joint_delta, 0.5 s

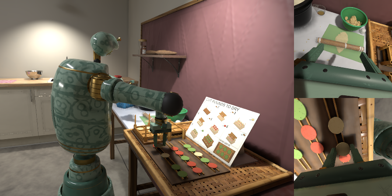R joints 92 48 -107 122 -132 89 141, 389 -195 86, -1 -1 -100, -100 0 1, 42. L joints 39 98 -52 135 39 -50 -90, 461 403 203, 77 4 -64, 5 -100 -1, 110. Torso joints 290. Base. Camera -45 -1102 563, 35 91 -21, 93 -35 3

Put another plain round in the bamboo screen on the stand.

R548469538524540561512499 B500500500
